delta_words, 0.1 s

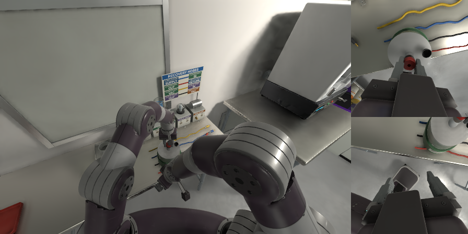R -43 626 247, -24 95 21, 68 0 74, 91. L -41 662 467, 0 100 0, 100 0 1, 31. Base. Camera 823, 0 69 73, 100 0 0

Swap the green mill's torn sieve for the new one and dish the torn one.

R right 0 L up 3 near 1 ccw 2 close 31 B500500500
